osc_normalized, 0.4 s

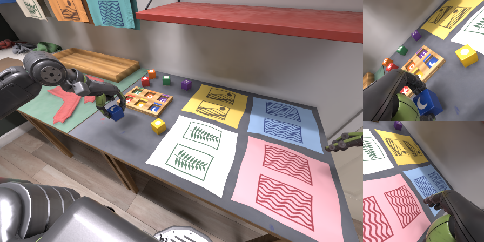R 381 -240 130, 0 0 -100, 91 42 0, 96, tips 15 -12 123, 21 106 124, 4 106 125, -13 107 122, -28 104 102. L 351 424 78, 0 0 -100, -98 21 1, 35, tips 15 -20 124, 23 -70 125, 6 -70 125, -10 -42 56, -22 -41 51. Base. Head 25 45. Camera 93 35 426, 64 30 -71, 42 -91 0

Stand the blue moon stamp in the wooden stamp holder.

[0.003, 0.000, -0.001, 0.000, 0.000, 0.000, -1.00, 0.000, 0.000, 0.000, 0.000, 0.000, 0.000, 0.000, 0.000, 0.000, 0.000, 0.000, 0.000, 0.000, 0.000, 0.000, 0.397, -0.220, 0.002, -0.001, -0.001, 0.167, 0.58, 0.000, 0.000, 0.000, 0.000, 0.000, 0.000, 0.000, 0.000, 0.000, 0.000, 0.000, 0.000, 0.000, 0.000, 0.000, 0.000, 0.000, 0.000, 0.000, 0.000]
